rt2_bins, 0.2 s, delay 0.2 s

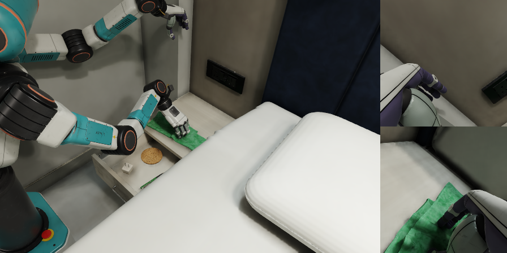R 699 -134 136, 11 0 -99, 12 -99 1, 40, tips 15 18 122, 21 69 123, 4 76 122, -12 71 119, -27 77 107. L 819 1 513, 26 0 -97, -97 0 -26, 59, tips 15 -10 122, 21 -85 123, 4 -85 123, -13 -86 120, -27 -87 105. Camera 28 -778 1035, 55 48 -69, 69 -73 4

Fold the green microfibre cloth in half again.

0 128 128 128 128 128 128 180 127 129 128 128 126 127 128 126 128 128 126 128 128 126 128 128 128 128 128 128 128 92 128 128 128 128 128 128 128 128 128 128 128 128 128 128 128
